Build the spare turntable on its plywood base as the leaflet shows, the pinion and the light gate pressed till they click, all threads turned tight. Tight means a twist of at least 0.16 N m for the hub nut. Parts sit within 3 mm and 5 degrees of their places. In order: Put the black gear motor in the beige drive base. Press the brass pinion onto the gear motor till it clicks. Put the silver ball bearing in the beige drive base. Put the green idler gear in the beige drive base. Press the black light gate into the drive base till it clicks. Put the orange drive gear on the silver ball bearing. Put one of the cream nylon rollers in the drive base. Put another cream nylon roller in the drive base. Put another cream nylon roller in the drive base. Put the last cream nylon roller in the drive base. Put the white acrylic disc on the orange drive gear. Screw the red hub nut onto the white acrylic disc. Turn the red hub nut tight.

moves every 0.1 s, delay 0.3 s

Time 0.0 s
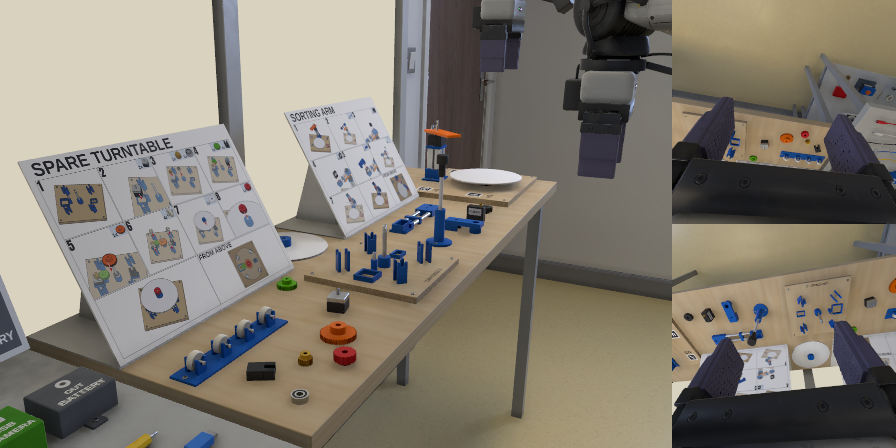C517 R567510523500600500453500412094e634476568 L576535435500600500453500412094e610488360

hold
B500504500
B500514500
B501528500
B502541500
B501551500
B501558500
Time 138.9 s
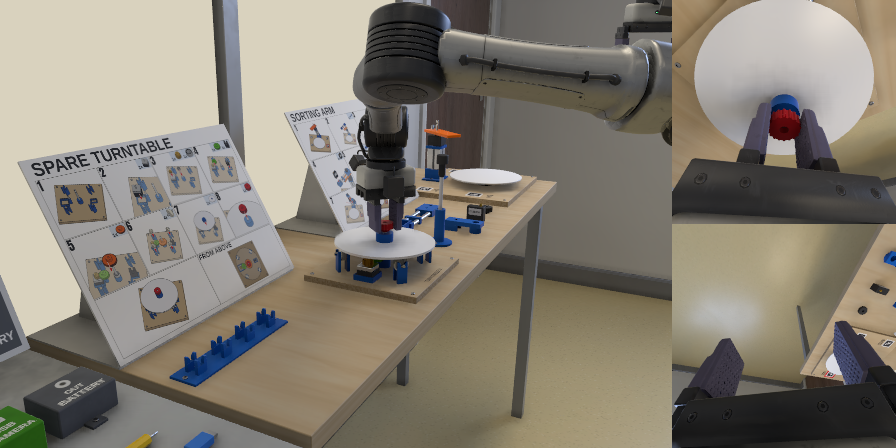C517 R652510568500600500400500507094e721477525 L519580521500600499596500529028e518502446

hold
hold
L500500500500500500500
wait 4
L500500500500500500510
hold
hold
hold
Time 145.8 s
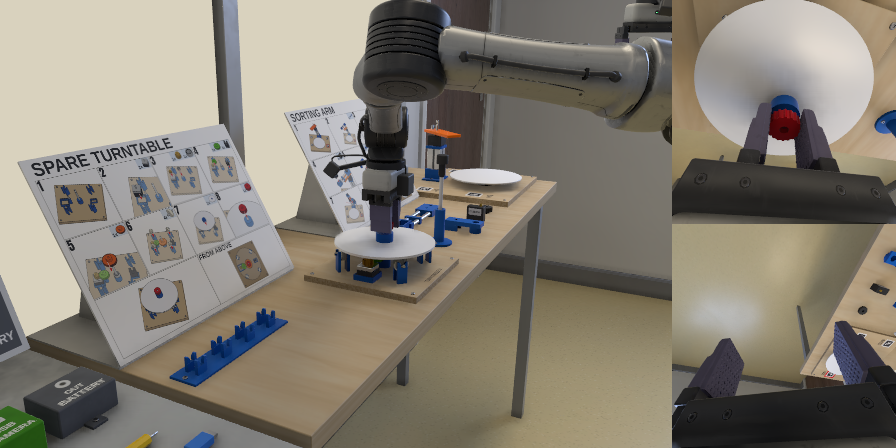C517 R652510568500600500400500507094e721476525 L519580521500600500554500584028e518501446

L499500500500536501500
L499500500500521500500
hold
L499500500500501501500
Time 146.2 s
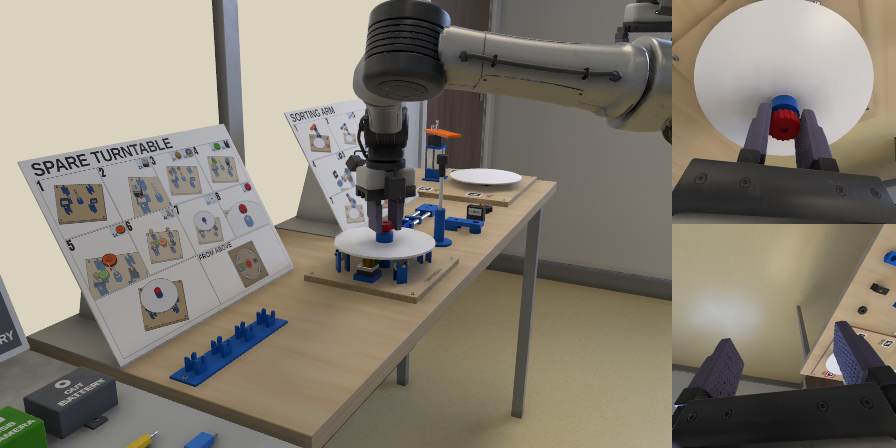C517 R652510568500600500400500507094e721476525 L519580521500600500596500529028e518501446

hold
hold
L499500500500500501510
hold
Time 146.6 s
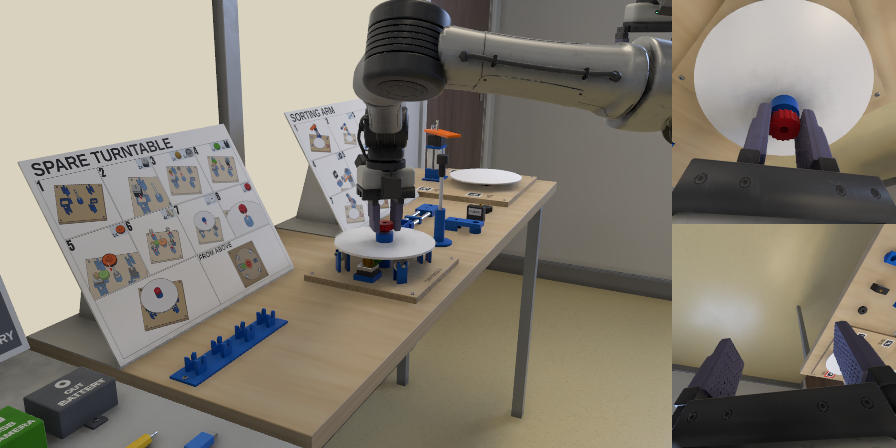C517 R652510568500600500400500507094e721476525 L519580521501600500598499518028e518501446

hold
hold
L500500500500500500500
hold
L500500500500499500500
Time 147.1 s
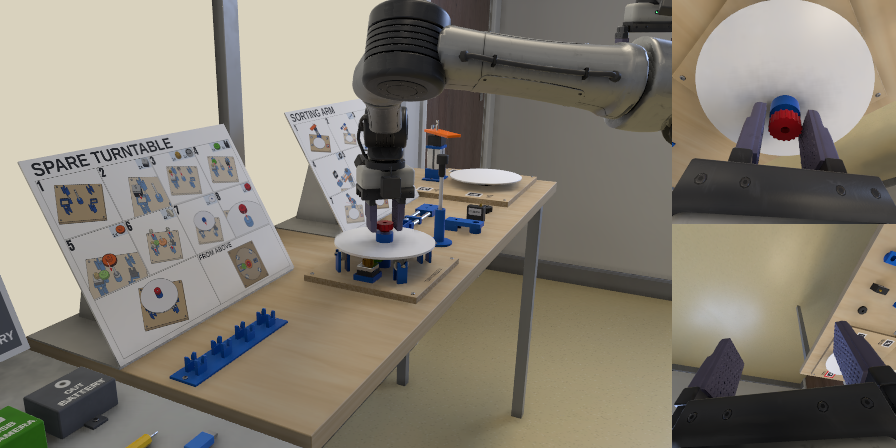C517 R652510568500600500400500507094e721476525 L519580521500600500598500518038e518501446

L500500500500488500500e500503499
L500500500500474500500
L500500500500460500500
L500499500500451500500
L500500501500447500500
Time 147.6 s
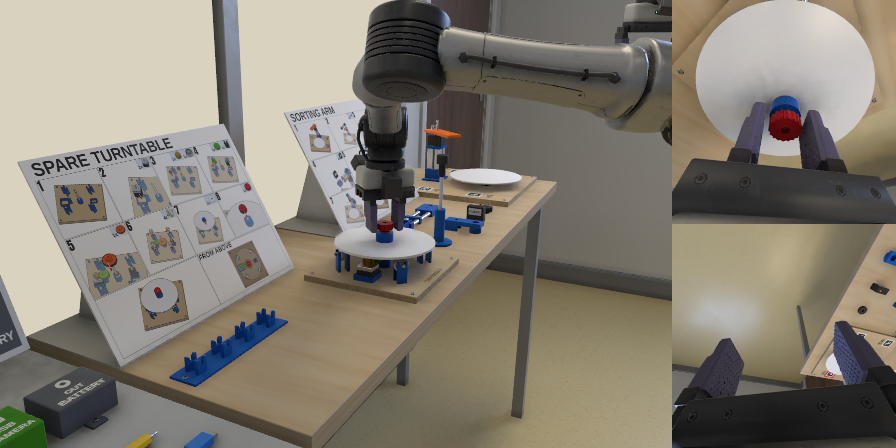C517 R652510568500600500400500507094e721477525 L519580521500600500596500529038e518501446

L500500500500446500500
L501500500500445500500
L501500500500445500500
L500500500500445500500
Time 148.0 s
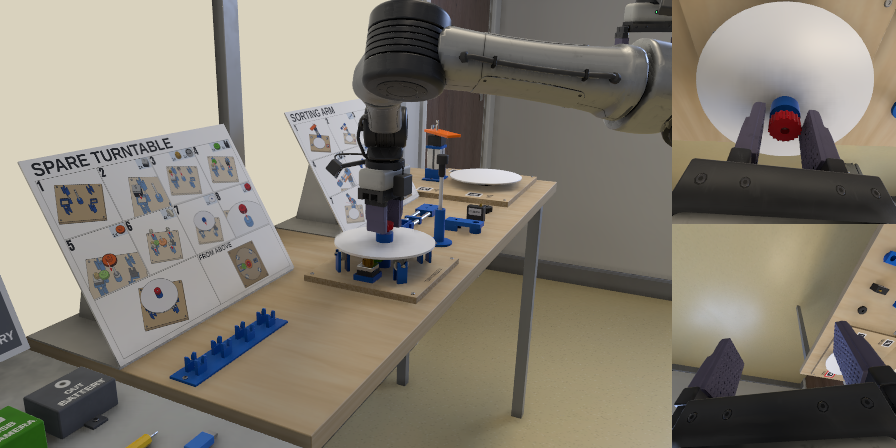C517 R652510568500600500400500507094e721477525 L519580521500600500553500585038e518501446

L500500500500445500500e500502500
L500500500500445500500
L500500500500445500500
L500500500500445500500
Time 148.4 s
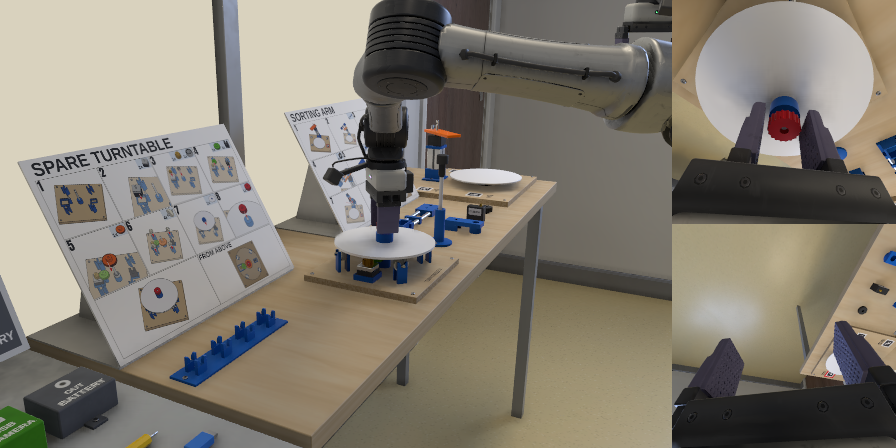C517 R652510568500600500400500507094e721477525 L519580521500600500475500597038e518500446

L500500501500445500500
L500500500500446500500
L500500500500446500500
L500500500500445500500e499503499
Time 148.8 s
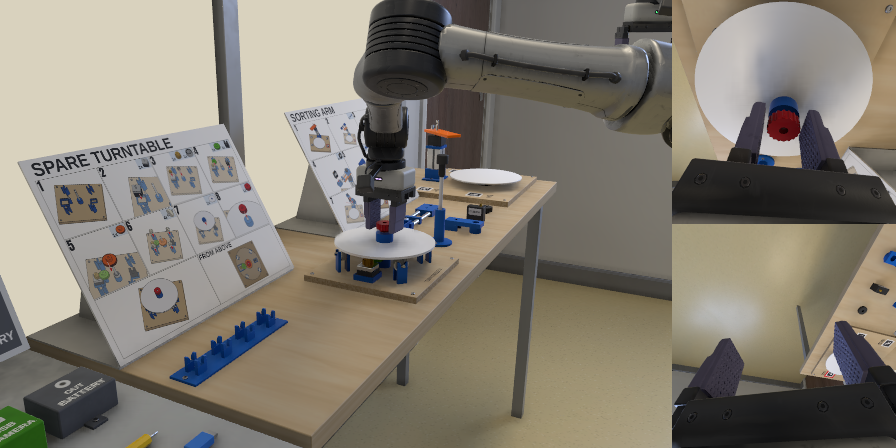C517 R652510568500600500400500507094e721477525 L519580521500600500413500549038e518500446

L500500500500445500500
L500500500500445500500
L500501500500447500500
L500500500501453500500
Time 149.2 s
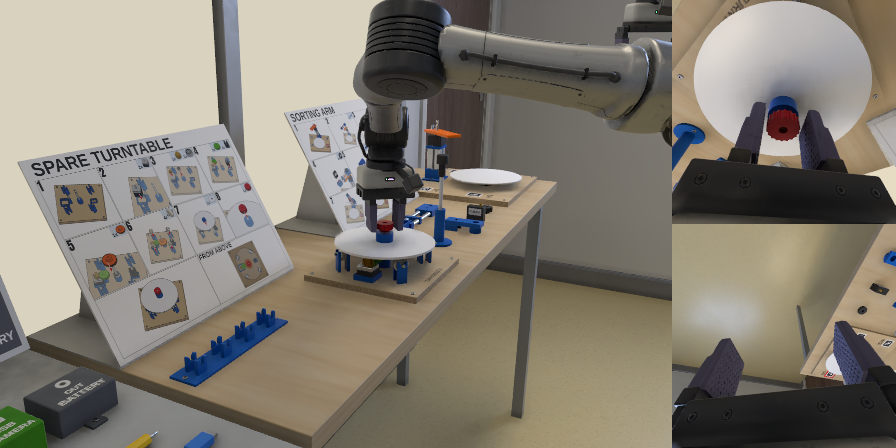C517 R652510568500600500400500507094e721477525 L519580521500600500404500471038e518500446

L500500500500463500500
L500500500500478500500
hold
hold
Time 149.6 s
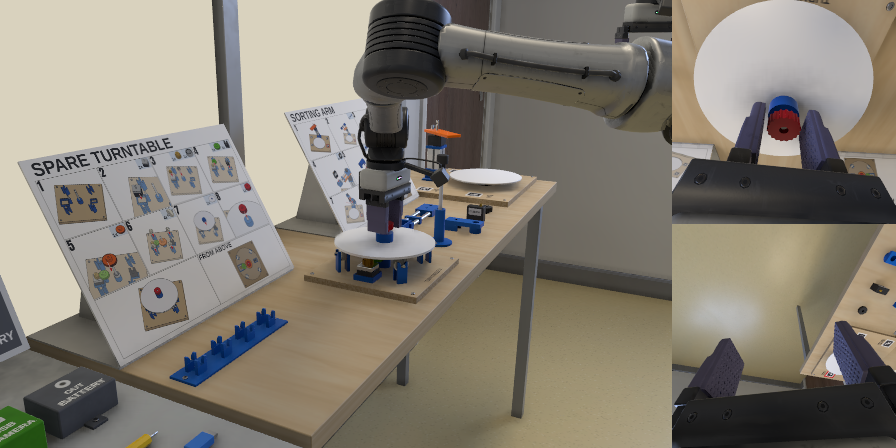C517 R652510568500600500400500507094e721477525 L519580521500600500448500415038e518500447

hold
L500500500500500500462
hold
hold
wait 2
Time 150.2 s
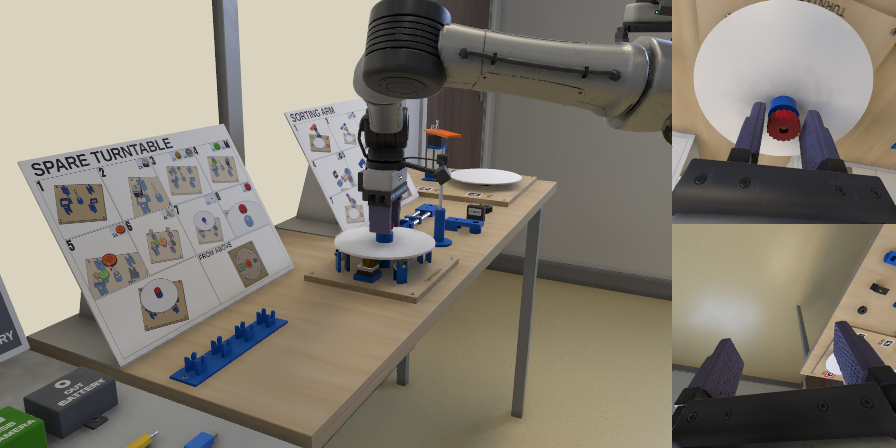C517 R652510568500600500400500507094e721476525 L519580521500600500459500409038e518500447

hold
L500500500500506500500
L500500500500519500500
L500500500500532500500
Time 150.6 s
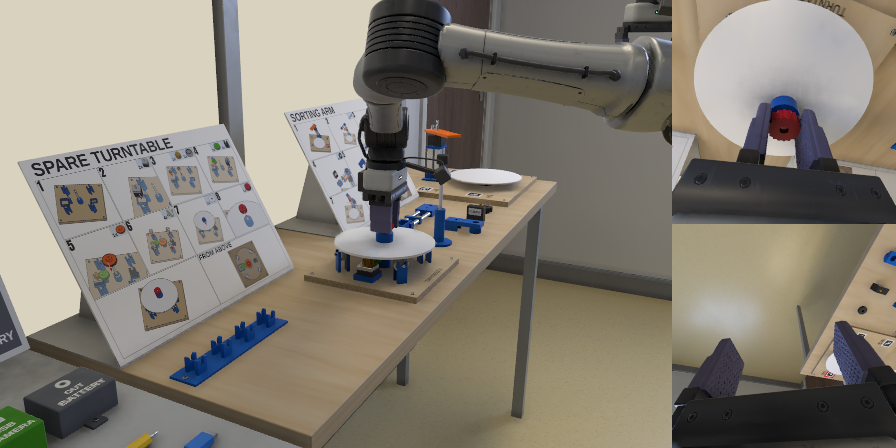C517 R652510568500600500400500507094e721476525 L519580521500600500459500409028e518500447

L500500500500544500500
L500500500500551500500
L500500500500553500500
L499500500500553500500
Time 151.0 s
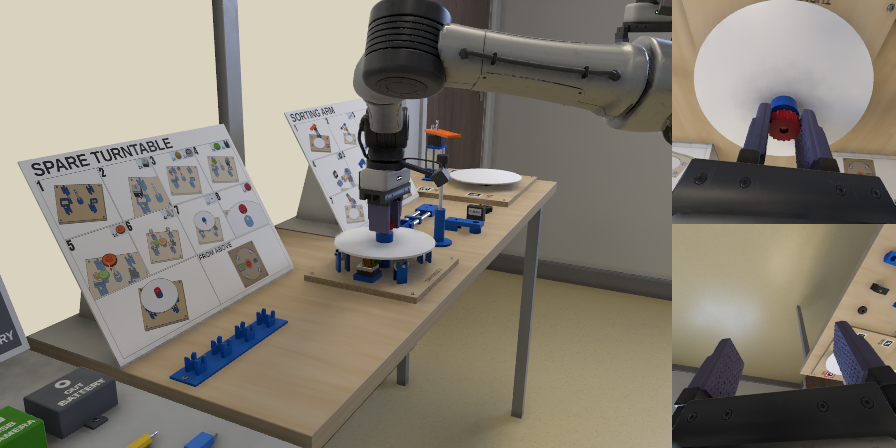C517 R652510568500600500400500507094e721476525 L519580521500600500437500422028e518500447

L499500500500554500500
L499500500500554500500
L499500500500554500500e500503498
L499500500500554500500
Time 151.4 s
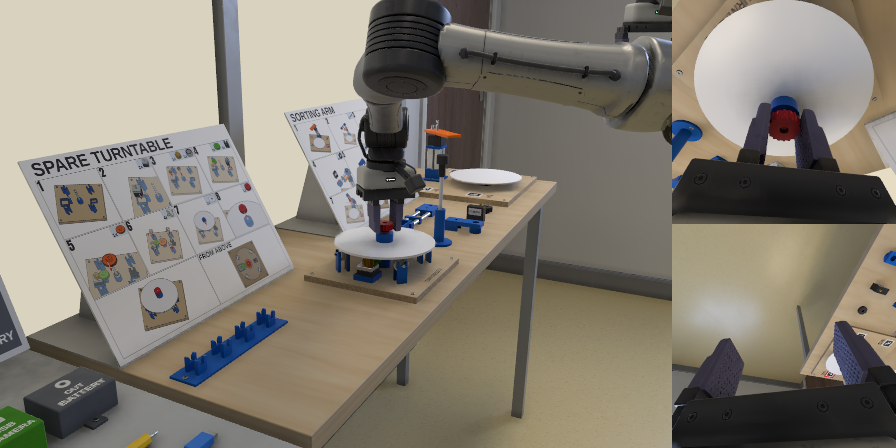C517 R652510568500600500400500507094e721476525 L519580521500600500401500487028e518500447

L499500500500554500500
L499500500500553500500
L499500500500553500500
L499500500500554500500
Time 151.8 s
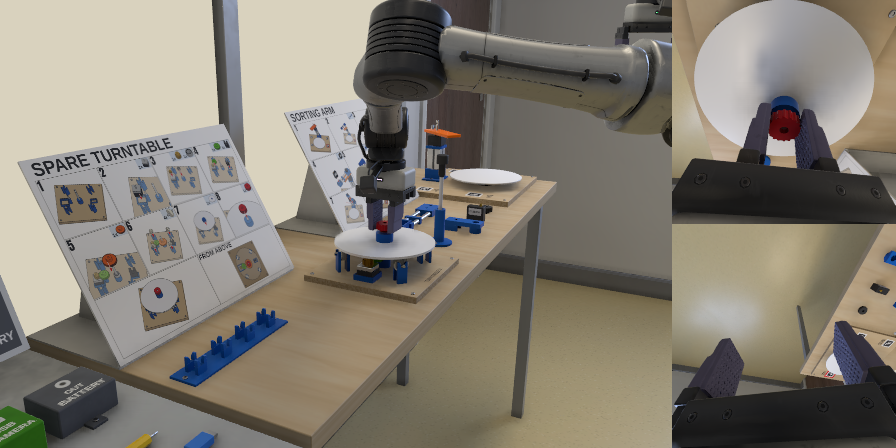C517 R652510568500600500400500507094e721477525 L519580521500600500421500561028e518501446

L499500500500554500500
L499500500500553500500
L499500500500553500500
L499500500500554501500
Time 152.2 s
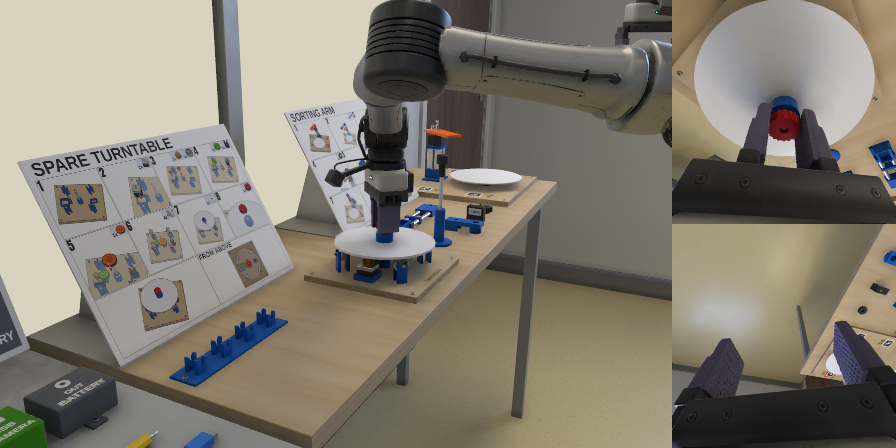C517 R652510568500600500400500507094e721477525 L519580521500600500488500599028e518501446

L499500500500554501500
L499500500500550500500
L499500500500541500500e499504498
L499500500500528500500
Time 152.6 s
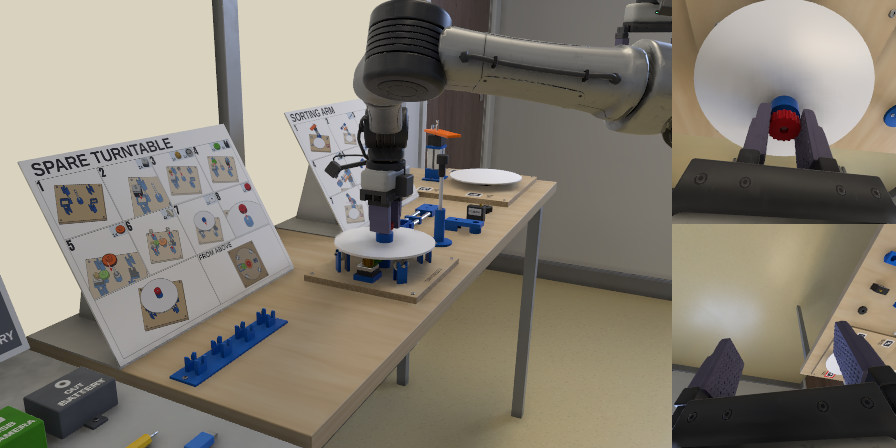C517 R652510568500600500400500507094e721477525 L519580521500600500562500579028e518501446

L499500500500514500500
hold
hold
L499500500500500500510
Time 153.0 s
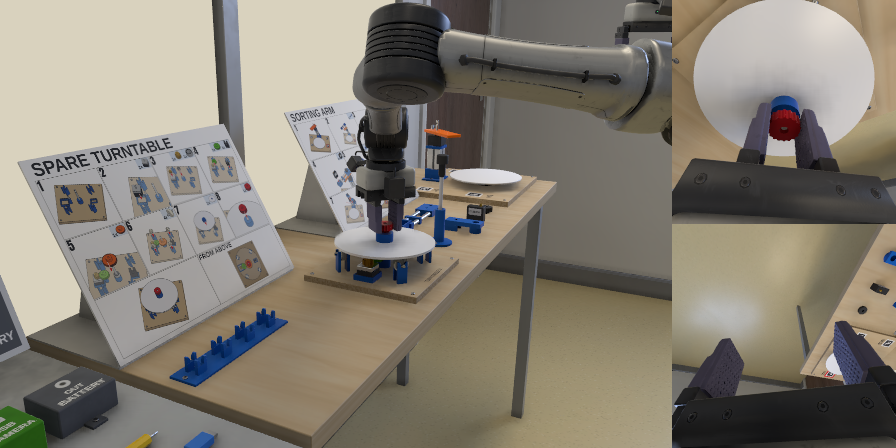C517 R652510568500600500400500507094e721476525 L519580521500600500595500530028e518502446

hold
hold
hold
L501500500500498500500
L501500500500488500500
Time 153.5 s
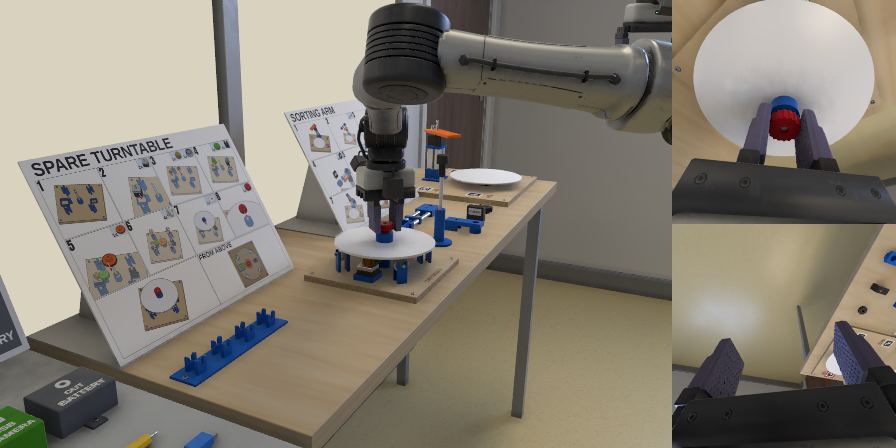C517 R652510568500600500400500507094e721477525 L519580521500600500596500526032e518502446

L500500500500475500500
L499500500500461500500
L500500500500451500500
L500499500500447500500
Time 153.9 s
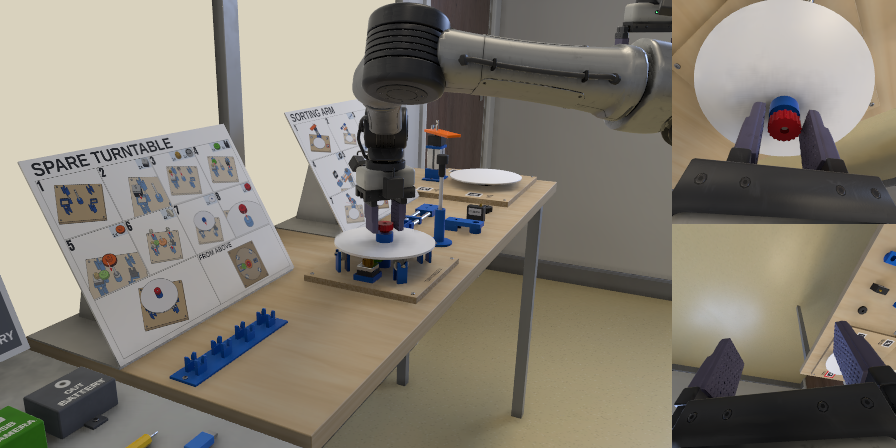C517 R652510568500600500400500507094e721476525 L519580521500600500594500533038e518502446

L500499500500447500500
L500500500500446500500
L501501500500446500500
L501500500500446500500
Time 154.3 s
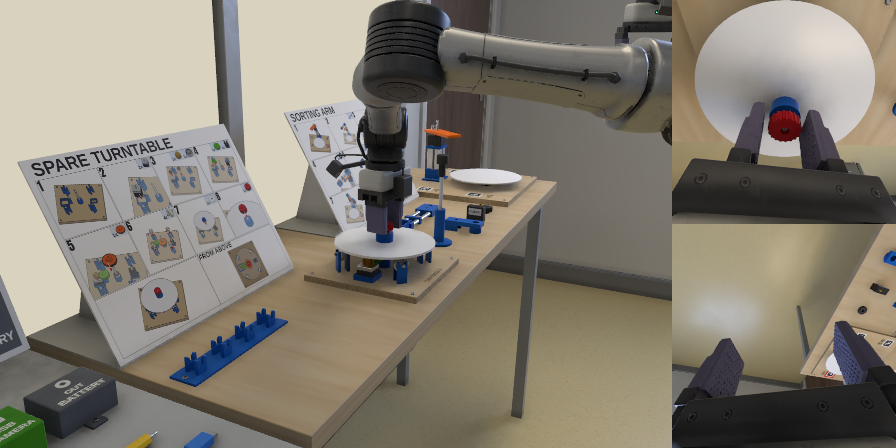C517 R652510568500600500400500507094e721476525 L519580521500600500554500584038e518501446

L500500500500446500500
L499500501500446500500
L500500501500446500500e500502501
L500500500500446500500
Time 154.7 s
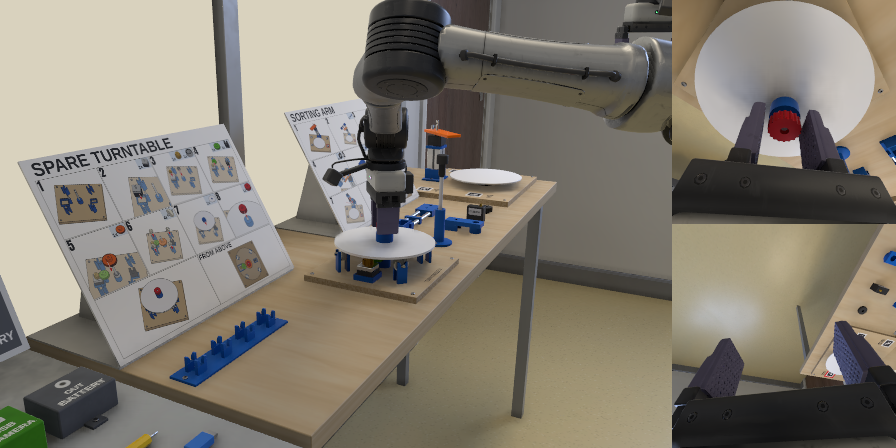C517 R652510568500600500400500507094e721476525 L519580521500600500478500598038e518500446

L500500499500446500500
L500500500500446500500
L500500501500446500500
L500500500500446499500
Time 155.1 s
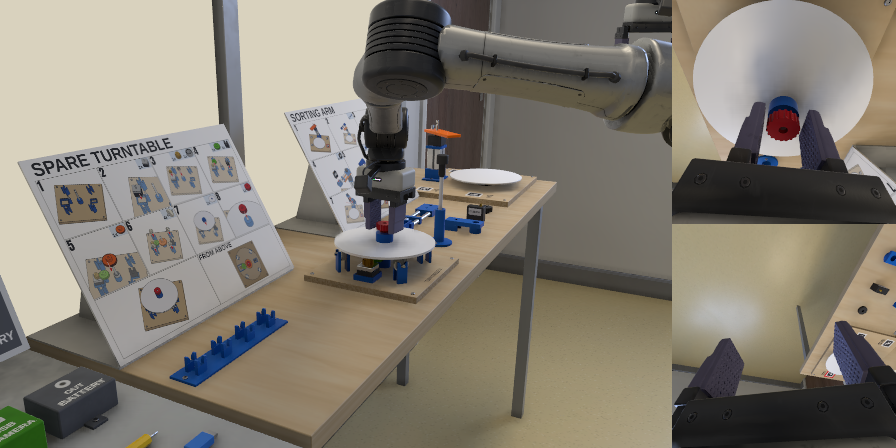C517 R652510568500600500400500507094e721477525 L519580521500600500415500553038e518500446

L500500500500446499500e500501500
L500500500500447500500
L500500500500447500500
L500500500500454500500
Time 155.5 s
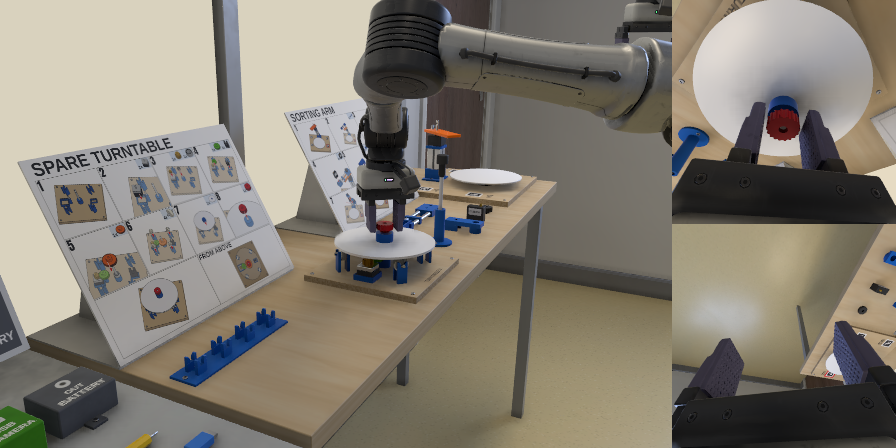C517 R652510568500600500400500507094e721477525 L519580521500600500403500476038e518500447

L500500500500464500500
L500500500500479500500
L500500500500492500500
hold
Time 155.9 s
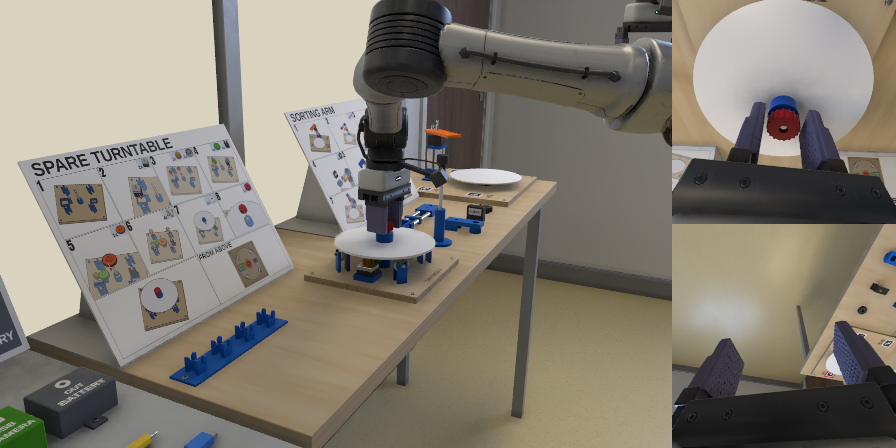C517 R652510568500600500400500507094e721477525 L519580521500600500445500416038e518500447

hold
L500500500500500500462
hold
hold
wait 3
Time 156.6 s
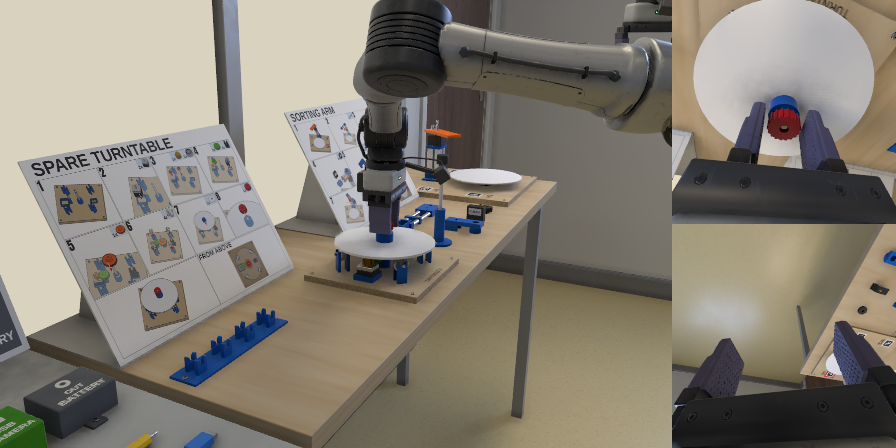C517 R652510568500600500400500507094e721477525 L519580521500600500462500407038e518499447

hold
hold
L500500500500506500500
L500500500500518500500
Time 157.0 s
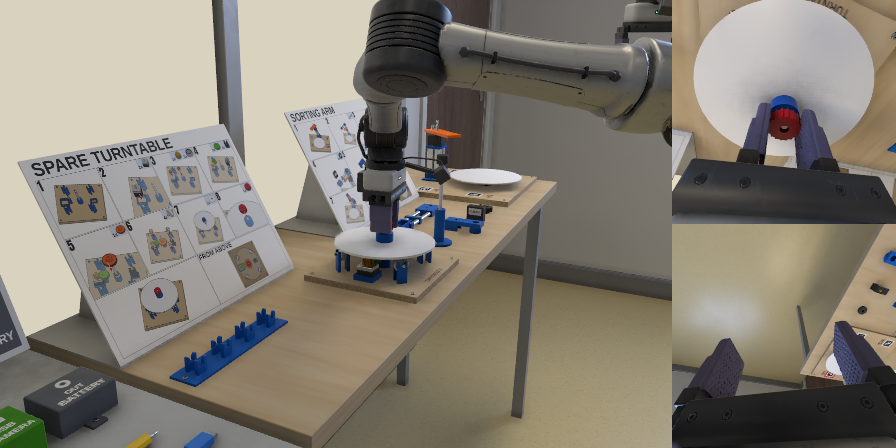C517 R652510568500600500400500507094e721477525 L519580521500600500462500407028e518499447

L500500499500530500500
L500500499500542500500e499504497
L500500499500548500500
L500500499500550500500
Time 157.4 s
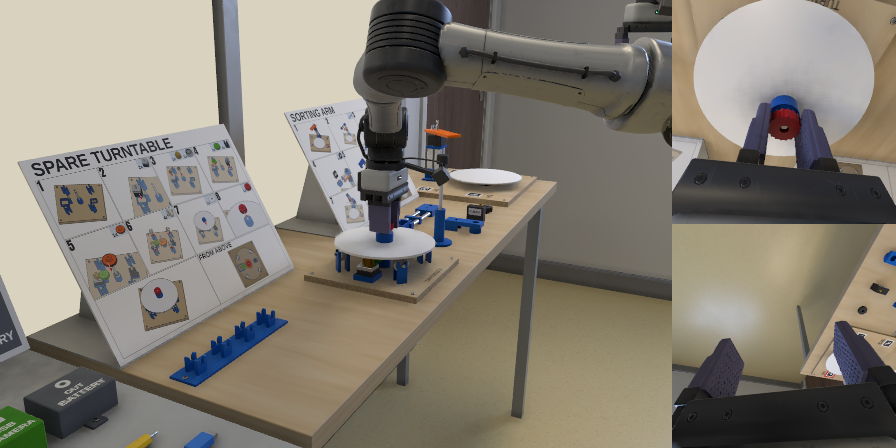C517 R652510568500600500400500507094e721477525 L519580521500600500447500415028e518499447

L500500499500551500500
L500500499500551500500
L500500499500551500500
L499500499500551500500
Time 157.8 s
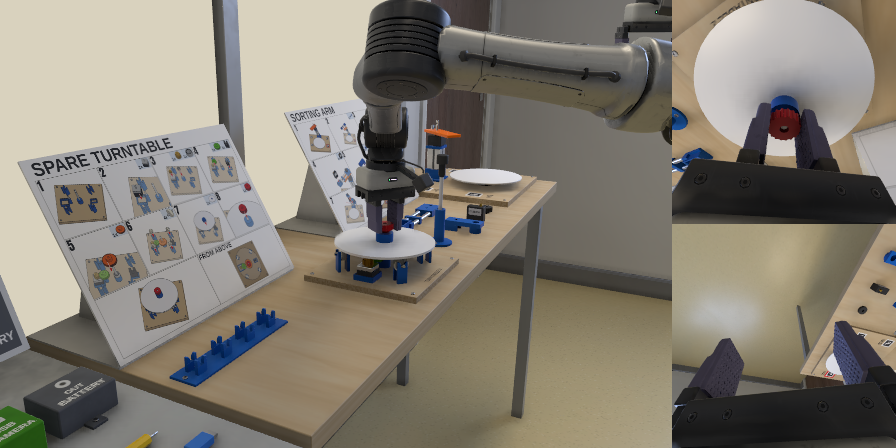C517 R652510568500600500400500507094e721477525 L519580521500600500405500470028e518501446

L499500499500551500500
L499500499500551500500
L499500499500551500500
L499500499500551500500
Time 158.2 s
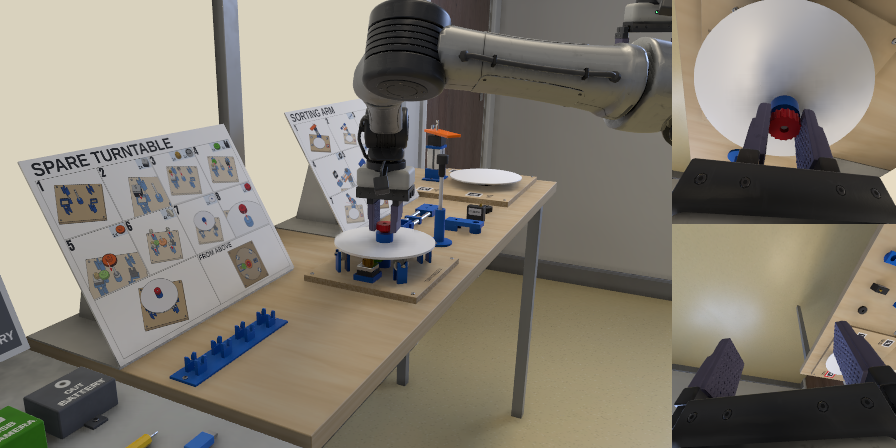C517 R652510568500600500400500507094e721477525 L519580521500600500410500543028e518501447

L498500499500551500500
L498500499500551500500
L498500500500547500500
L498500500500539500500
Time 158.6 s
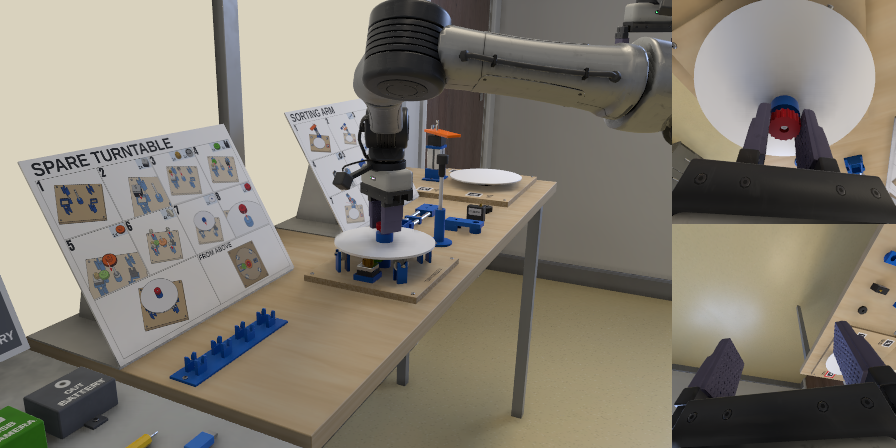C517 R652510568500600500400500507094e721477525 L520580521500600500463500593028e518501446

L498500500500531500500
L498500500500526500500e500503498
L498500500500523500500
L498500500500522500500
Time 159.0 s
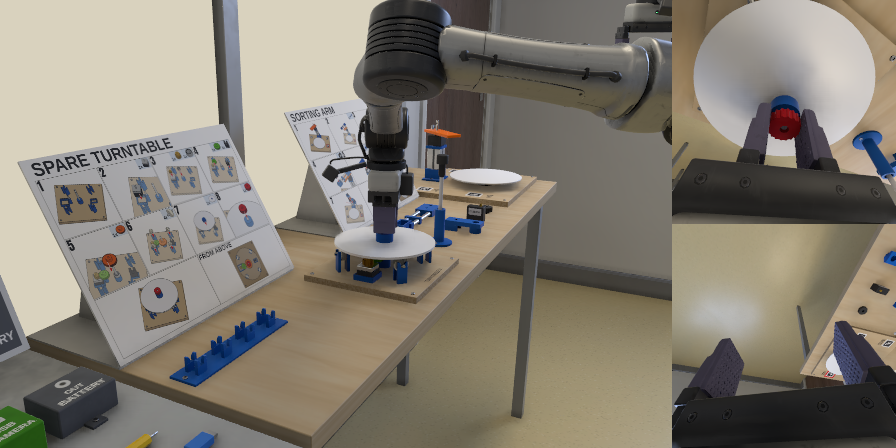C517 R652510568500600500400500507094e721477525 L520580521500600500525500597028e518500446

L498500500500522500500
L498500500500522500500
L498500501500520501500
L499500501500514501500
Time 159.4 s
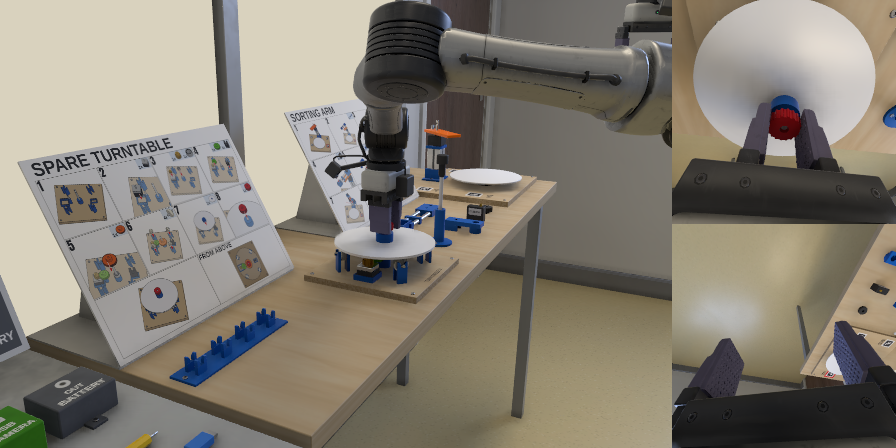C517 R653510568500600500400500507094e721477525 L520580521501600500556500583028e518501446

L499500500500510500500
L500500500500508500500
L500500499500508500500
L500500499500508500500
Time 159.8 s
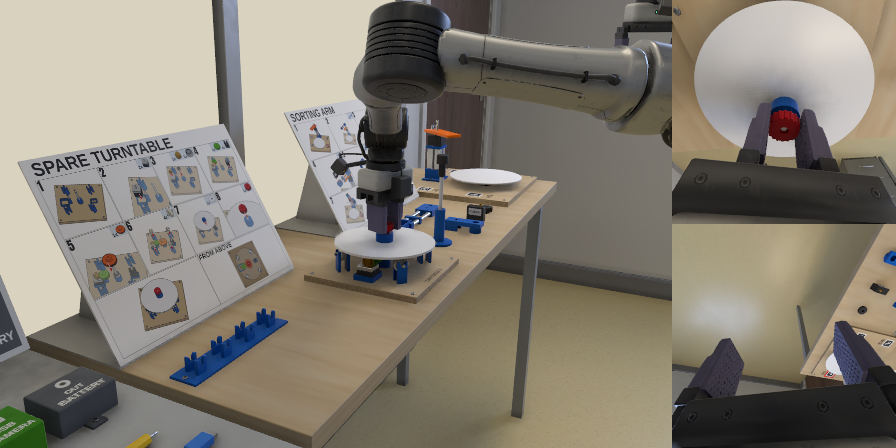C517 R652510568500600500400500507094e721477525 L519580521500600500574500567028e518501446

L500500499500508500500
L500500499500508500500
L500500500500500500500
hold
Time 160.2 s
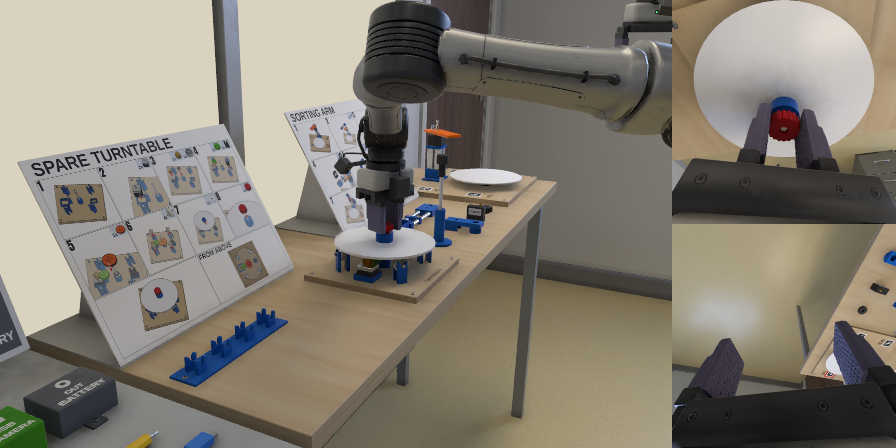C517 R652510568500600500400500507094e721477525 L519580521500600500581500559028e518501446

hold
hold
hold
L500500500500499500532
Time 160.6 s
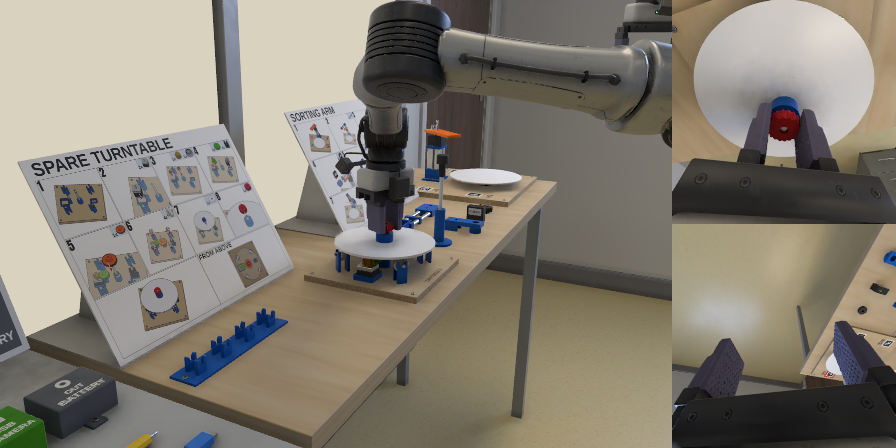C517 R652510568500600500400500507094e721477525 L519580521500600500582500558028e518501446

hold
hold
hold
hold
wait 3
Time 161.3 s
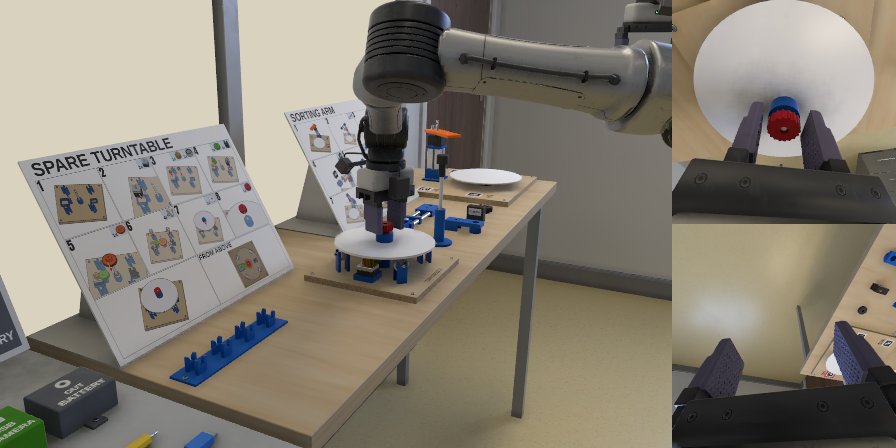C517 R652510568500600500400500507094e721477525 L519580521500600500581500558046e518501446

hold
L500490500
L500475499
L499464495
L499460489
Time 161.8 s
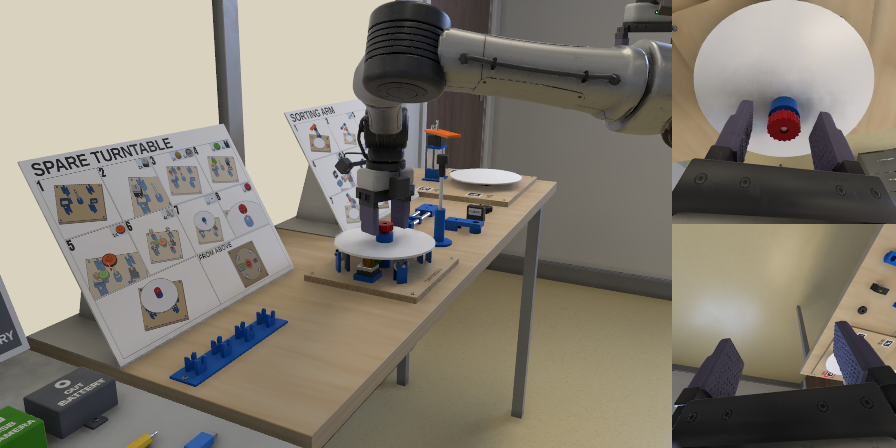C517 R652510568500600500400500507094e721477525 L519580521500600500581500558060e518501446

L499462480
L499465472
L499472471
L499477475
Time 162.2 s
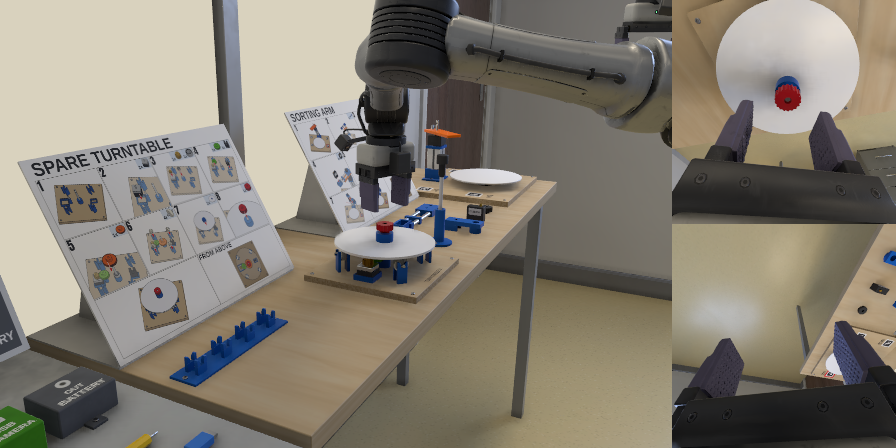C517 R652510568500600500400500507094e721477525 L519567519500600500581500558060e519496441

L499486484
hold
L500499500
hold
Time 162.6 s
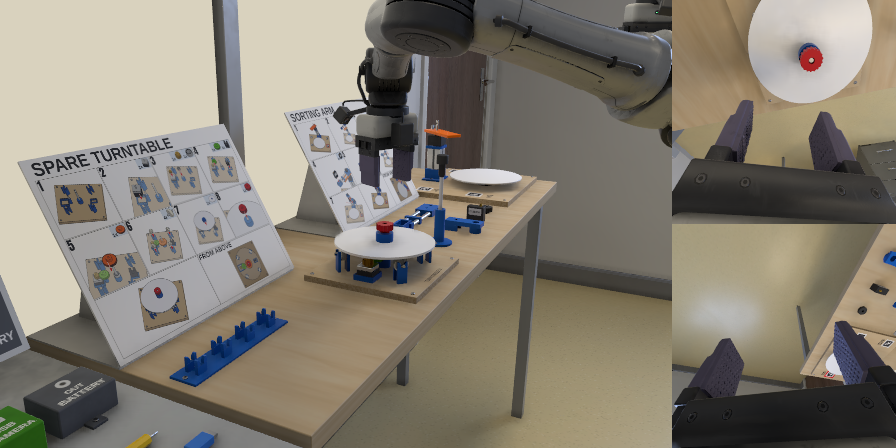C517 R652510568500600500400500507094e721477525 L518554508500600500581500558060e524486429

L500500500
hold
hold
hold
